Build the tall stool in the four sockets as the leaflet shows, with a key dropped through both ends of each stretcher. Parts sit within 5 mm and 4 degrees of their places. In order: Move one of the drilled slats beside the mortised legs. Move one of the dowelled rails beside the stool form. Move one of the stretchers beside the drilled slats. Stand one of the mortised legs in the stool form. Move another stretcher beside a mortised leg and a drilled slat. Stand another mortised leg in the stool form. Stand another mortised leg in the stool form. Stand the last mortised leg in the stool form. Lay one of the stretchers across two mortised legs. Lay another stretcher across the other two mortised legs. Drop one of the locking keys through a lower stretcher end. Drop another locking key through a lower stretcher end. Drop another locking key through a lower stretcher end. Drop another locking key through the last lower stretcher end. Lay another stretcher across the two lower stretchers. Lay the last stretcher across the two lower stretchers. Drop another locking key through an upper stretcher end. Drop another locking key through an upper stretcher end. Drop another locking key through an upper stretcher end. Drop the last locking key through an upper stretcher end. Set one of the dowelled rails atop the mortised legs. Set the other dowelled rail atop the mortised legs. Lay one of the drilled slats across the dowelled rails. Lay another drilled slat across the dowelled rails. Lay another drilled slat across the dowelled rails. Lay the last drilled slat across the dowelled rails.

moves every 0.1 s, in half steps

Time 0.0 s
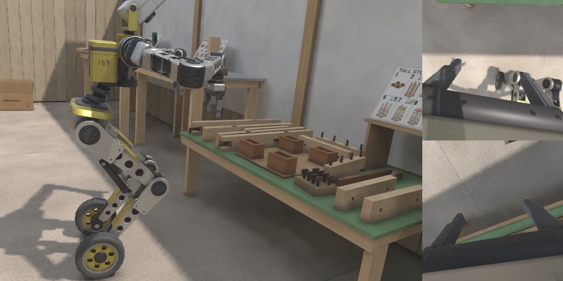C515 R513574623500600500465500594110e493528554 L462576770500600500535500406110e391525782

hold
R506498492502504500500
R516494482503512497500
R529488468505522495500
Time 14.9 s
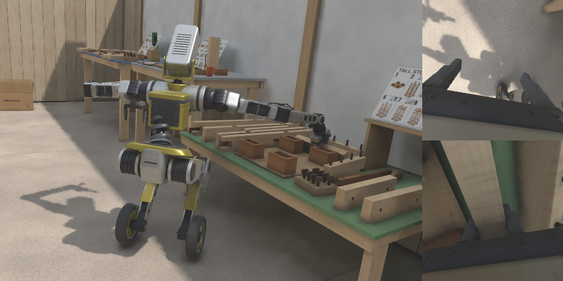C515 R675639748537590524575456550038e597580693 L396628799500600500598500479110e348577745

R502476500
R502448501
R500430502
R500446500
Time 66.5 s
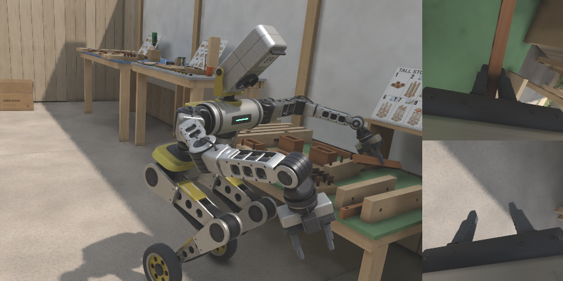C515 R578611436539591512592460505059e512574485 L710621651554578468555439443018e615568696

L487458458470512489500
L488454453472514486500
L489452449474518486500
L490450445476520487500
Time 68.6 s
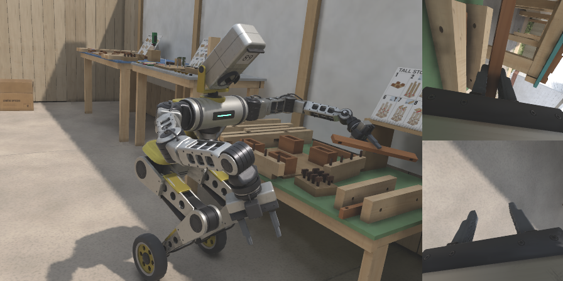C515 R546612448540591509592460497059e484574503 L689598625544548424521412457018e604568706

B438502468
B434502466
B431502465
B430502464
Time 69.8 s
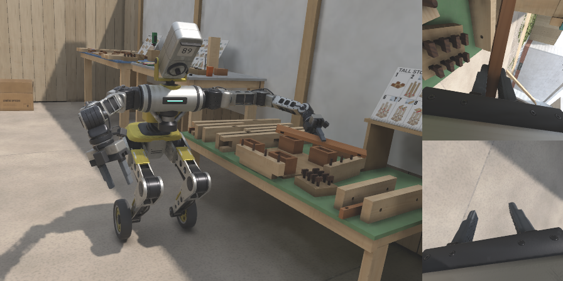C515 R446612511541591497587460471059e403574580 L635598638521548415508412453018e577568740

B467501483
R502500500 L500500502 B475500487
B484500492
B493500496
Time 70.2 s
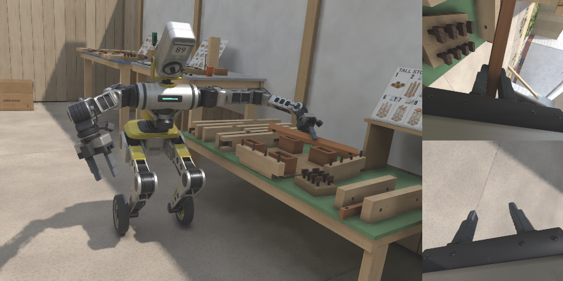C515 R434611522540591495586460467059e394574593 L628598641517548414506412453018e574568745

B503500504
B515500514
B527500526
R504502499 L500500502 B538501537
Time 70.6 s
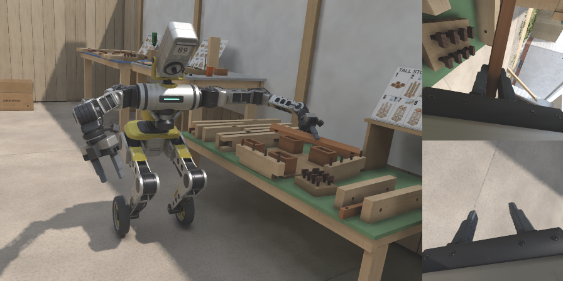C515 R443611516541591497587460471059e400574586 L632598643520548414507412453018e574568745

B548502546
L502500501 B556503554
R502502501 B561503559
L500500502 B564504563
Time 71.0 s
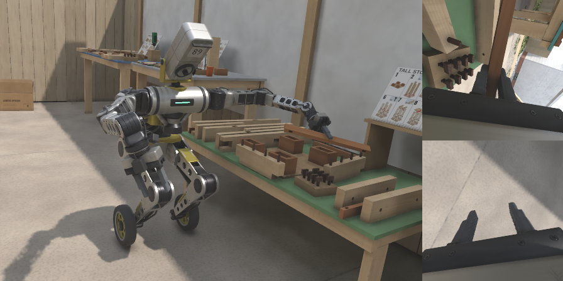C515 R484611497540591503591460485059e430574559 L650598652533548419515412455018e577568743

B565504563
B564504562
B560503558
B554503553
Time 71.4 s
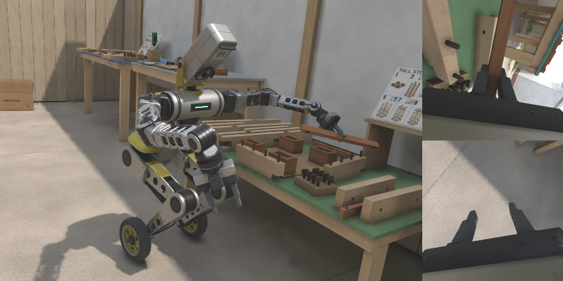C515 R535612483539591511592461502059e471574534 L669598666548548426523412458018e580568742

B545502545
R498498499 B536501535
L500498498 B524501524
B512500512
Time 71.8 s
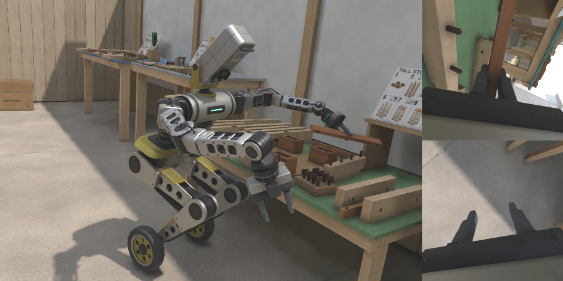C515 R566612479538591515591461512059e496574523 L679598676556548432527412461018e583568742

R498498499 L500498498 B503500498
R498500499 B500500481
B499500469
R498500499 L501500496 B500500470
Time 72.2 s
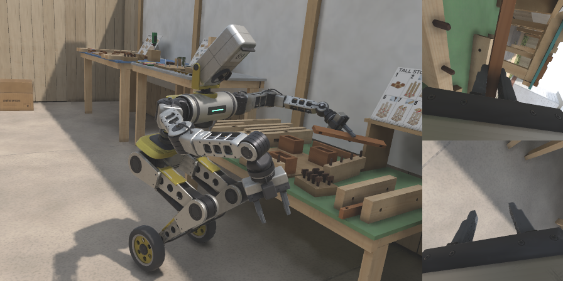C515 R559612475538591513592461508059e491574522 L681598667553548430526412460018e587568737

B501500483
R502500501 L500500502
hold
hold
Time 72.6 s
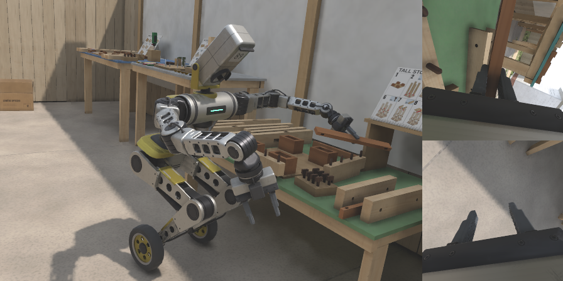C515 R554611473539591512592460505059e488574522 L682598661551548428524412459018e590568734

hold
L493492504493498504500
L484486508485494508500
L475478515478490510500
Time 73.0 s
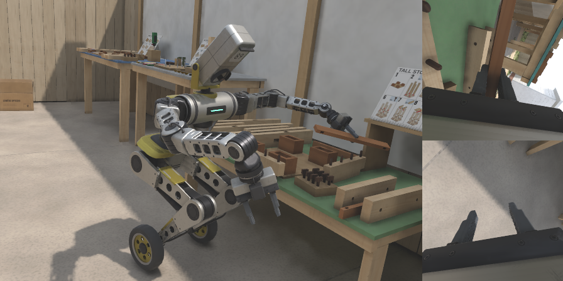C515 R554611473539591512592460505059e488574522 L681597662551546427527411462018e589568736

L467474517472490513500
L467470523471488516500
L469468526471488516500
L470464530471486516500
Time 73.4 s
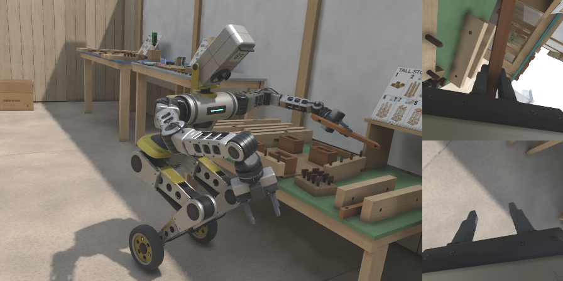C515 R554611473539591512592460505059e488574522 L674591667553535423540409486018e580567742

L473462533471486517500
L475460541473484517500
L479458549475482517500
L485454555477480516500
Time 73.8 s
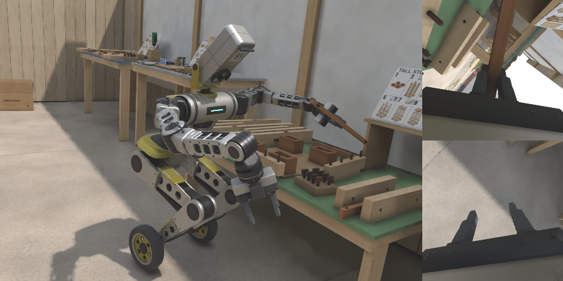C515 R554611473539591512592460505059e488574522 L669583674558527423550414507018e570566747

L491454564477480516500
L498452575479478516500
L506450583481474515500
L515454591485472514500
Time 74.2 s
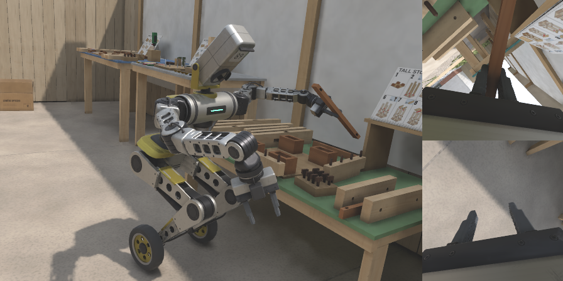C515 R554611473539591512592460505059e488574522 L668572691569523431557424532018e561562749

L522460597488470511500
L531468599490468509500
L537476600491468506500
L544488602493468504500
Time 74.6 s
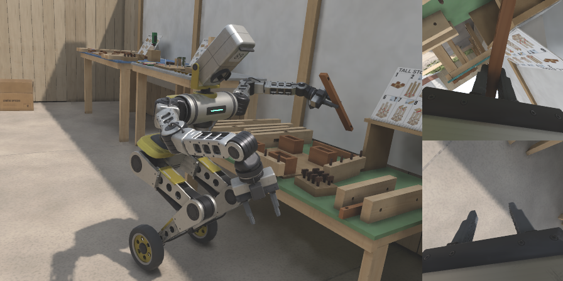C515 R554611473539591512592460505059e488574522 L674565713581523446553432551018e557557749

L548498601494466501500
L551510596494464500500
L552520592493464498500
L552528586493464498500
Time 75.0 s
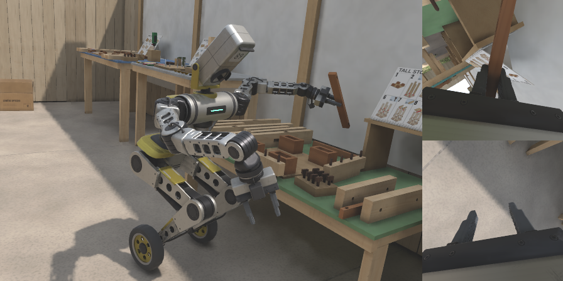C515 R554611473539591512592460505059e488574522 L684567734592521467538435566018e562556748

L551532580491466496500
L550536574490466494500
L546540567488466495500
L542538560486466495500
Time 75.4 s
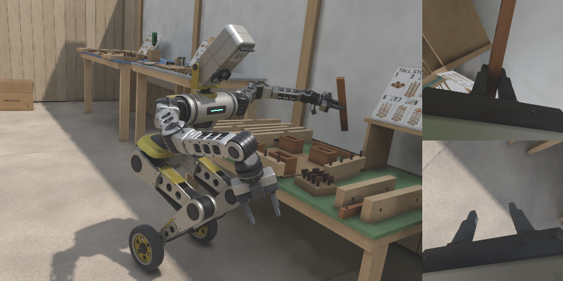C515 R554611473539591512592460505059e488574522 L695574750598517490518440578018e569561746

L538538554484468494500
L533534548482470494500
L529532542480470495500
L526526537480470495500
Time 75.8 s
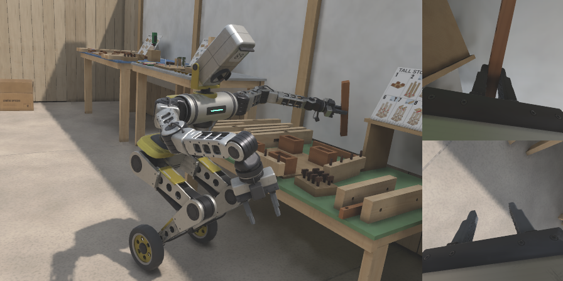C515 R554611473539591512592460505059e488574522 L702581761599513511497451587018e577565743

L523522533478472495500
L518518531477472498500
L515514527477474498500
L512512522477474498500
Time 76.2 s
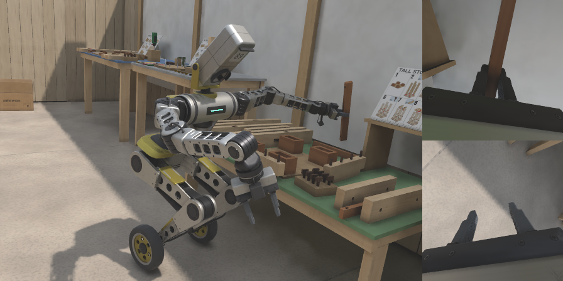C515 R554611473539591512592460505059e488574522 L706585768595513528478467592018e584564739

L507508521476474496500
L505506519477474498500
L504502517475476498500
L501500514473476499500
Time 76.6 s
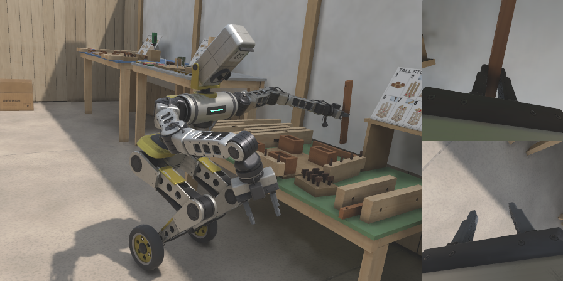C515 R554611473539591512592460505059e488574522 L708587772588518543460484590018e589564735

L500500510475478498500
L500500508479480499500
L500500506484486500500
L499498504492492500500
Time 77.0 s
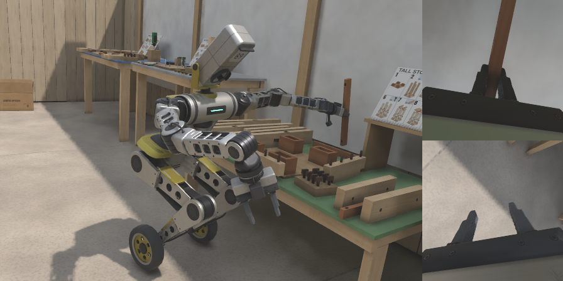C515 R554611473539591512592460505059e488574522 L708587774582526552447499585018e592566733

hold
hold
hold
L502514501
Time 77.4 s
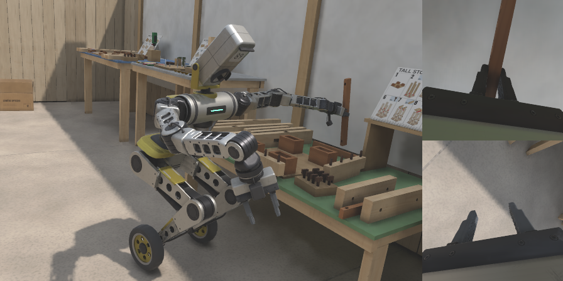C515 R554611473539591512592460505059e488574522 L708587774581526552446500584018e592566733

L505530503500500498500
L507540502
L505538503
L502534501
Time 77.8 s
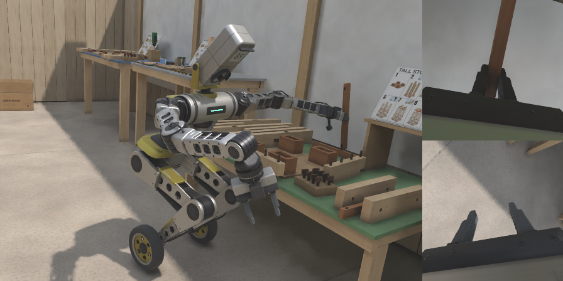C515 R554611473539591512592460505059e488574522 L709594775581526552446500584018e594569731

L502530501
L502524501
L502516501
L496506499
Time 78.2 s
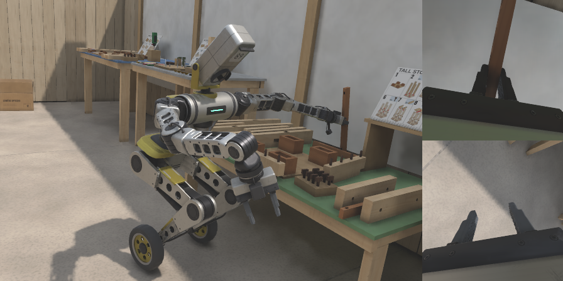C515 R554611473539591512592460505059e488574522 L709600775581526552446500584018e596571729

L490504492
L485498491
L485498491
L483500488
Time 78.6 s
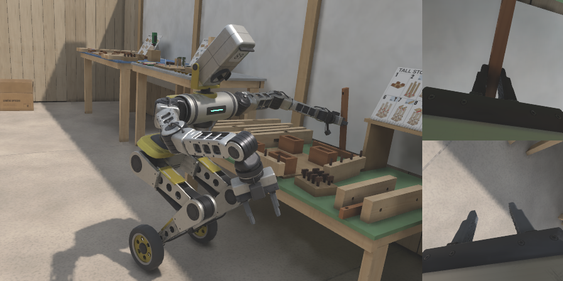C515 R554611473539591512592460505059e488574522 L707600774581525552446500584018e593568732

L478500485
L471500483
L469500483
L468500481e470482520
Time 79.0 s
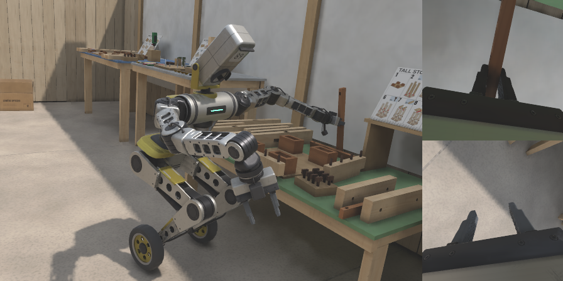C515 R554611473539591512592460505059e488574522 L701600770581525552446500584018e588563736

L470500481
L470500479
L468500481
L468500481
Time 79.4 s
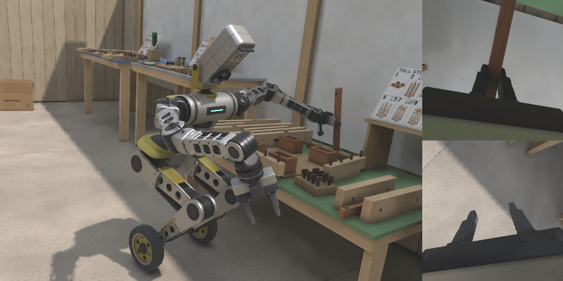C515 R554611473539591512592460505059e488574522 L694600766581525552446500584018e583559739

L468500481
L470500479
L470498481
L470498481
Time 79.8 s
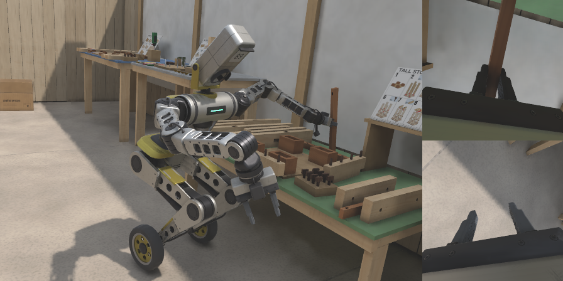C515 R554611473539591512592460505059e488574522 L688600762581525552446500584018e578555741

L468500481
L468500481
L468500481
L465500476e476494510
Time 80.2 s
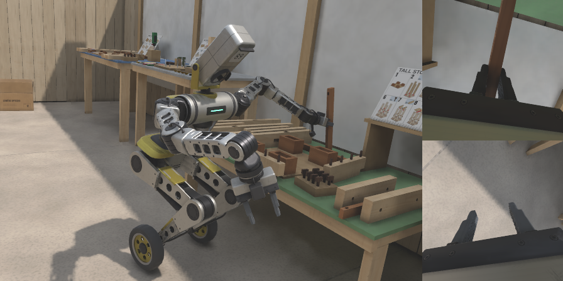C515 R554611473539591512592460505059e488574522 L681600757581525552446500584018e574552743

L463500474e474494511
L470500481e484490504
L483500492e490494502
L498500499e498500500
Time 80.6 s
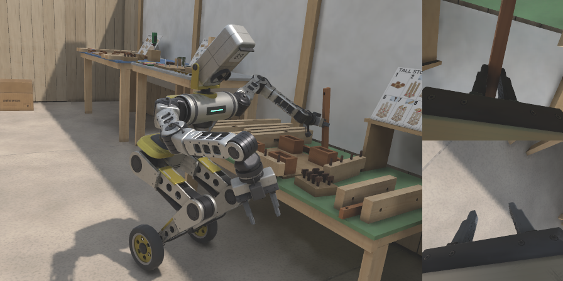C515 R554612473539591512592460505059e488574522 L675600753581525552446500584018e570551744

L505498503
L510496506
L510494506
L507496502
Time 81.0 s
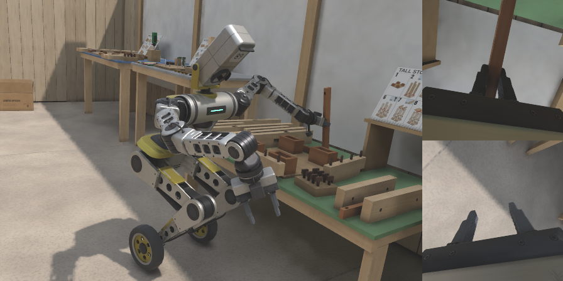C515 R554611473539591512592460505059e488574522 L676599754581526552446500584018e571551744

hold
hold
hold
L500488502
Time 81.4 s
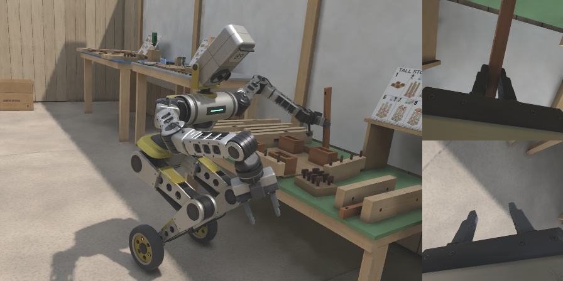C515 R554611473539591512592460505059e488574522 L677599754581526552446500584018e571551744

L503474503
L502460501
L500450500
L498444499
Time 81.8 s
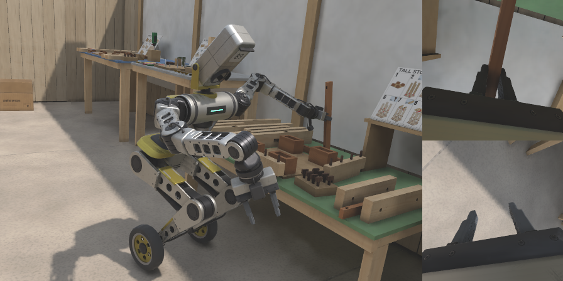C515 R554611473539591512592460505059e488574522 L677590754581526552446500584018e569549744

L497444495500500498500
L498452476488500493500
L501462454474498486500
L502470444467496484500
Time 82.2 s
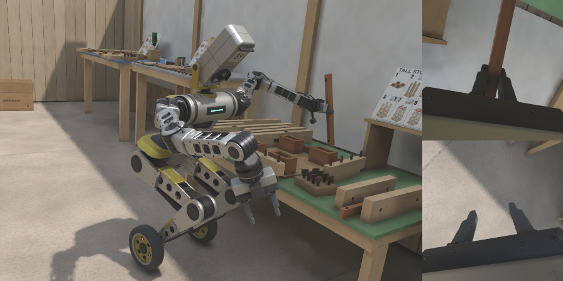C515 R554611473539591512592460505059e488574522 L677581748582527550445515582018e566546744

L504474443467494484500
L505476445467496485500e511524503
L505480445468496487500
L507482447467496490500
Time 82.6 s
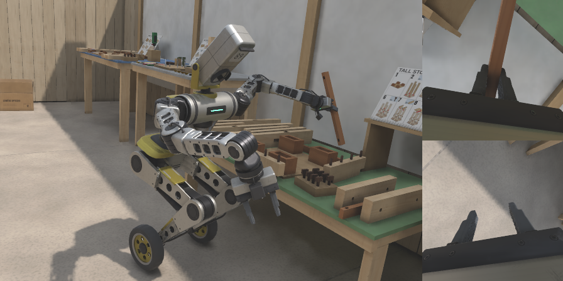C515 R554611473539591512592460505059e488574522 L677577737584529546445537575018e568551745

L510488448465494490500
L511492452465494492500
L511494454466494494500
L512496456464494497500
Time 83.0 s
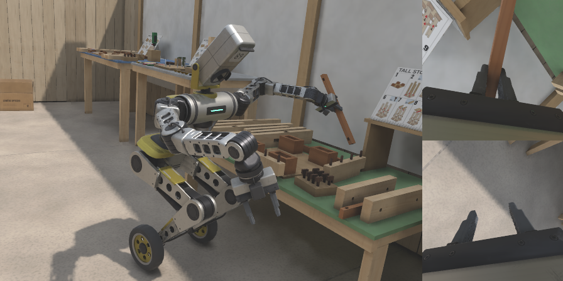C515 R554611473539591512592460505059e488574522 L680574726583537541445560558018e573555744

L514498457464492497500
L516500459465490499500
L516500459465490501500
L515500459465492501500
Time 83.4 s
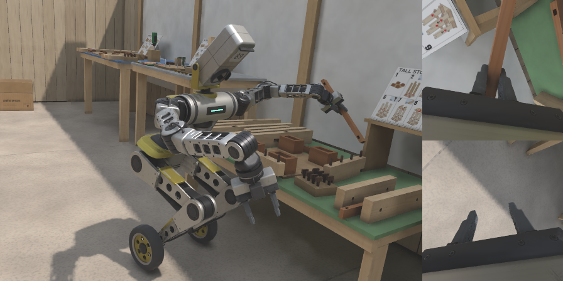C515 R554611473539591512592460505059e488574522 L683575718581546536442572538018e581559740

L515498459467490498500
L515498459467490498500
L514500457465490499500
L514500457465490499500
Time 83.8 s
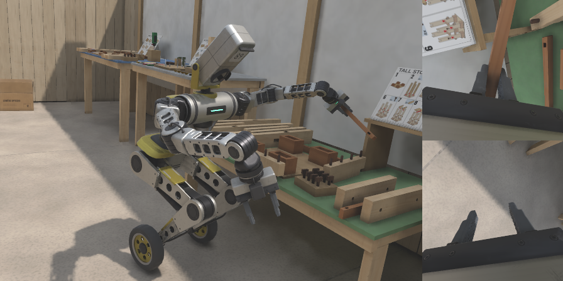C515 R554611473539591512592460505059e488574522 L686575708579555528441580510018e588563736

L515502455467488498500
L513502453466488496500
L512502450466490496500
L512504450466490494500
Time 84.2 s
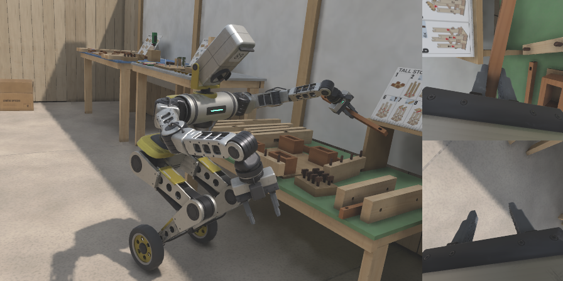C515 R554611473539591512592460505059e488574522 L689575697579559519443581485018e594566731

L511508446466490494500
L509512444465490492500
L508516442467492492500
L506518443467492492500
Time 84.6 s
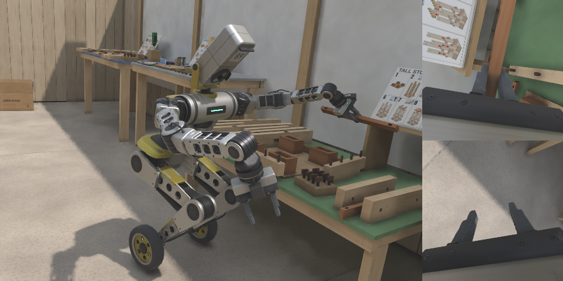C515 R554611473539591512592460505059e488574522 L692578685581558510450577460018e598568728

L506516441467492490500
L504514451473494490500
L503512464480496495500
L501506481489498497500
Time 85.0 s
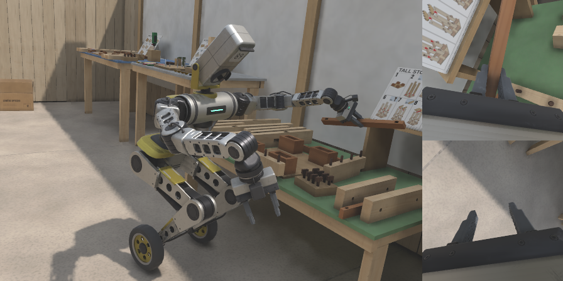C515 R554611473539591512592460505059e488574522 L693581676584555503456571444018e600570725

L500502494
hold
hold
B500500495
B500500482
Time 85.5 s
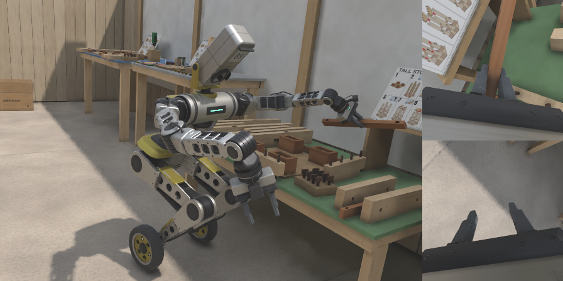C515 R552611473539591511592460504059e488574522 L693581673584554502456570444018e600570725

L500498498 B500500464
R498500499 L499500496 B500500449
R496500499 L501500496 B500500440
B500500439
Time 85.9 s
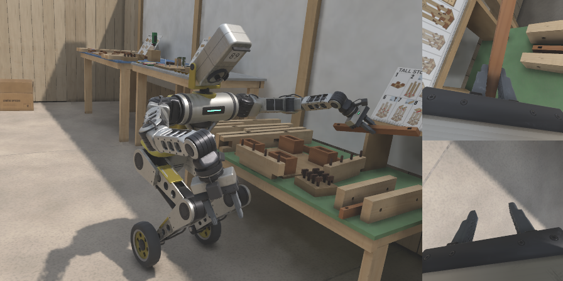C515 R524611466540591505591460490059e471574525 L695582642583554489448570452018e610570709

L500498498 B500500446
L498498500 B500500459
R502500500 L499498502 B500500477
L501500504
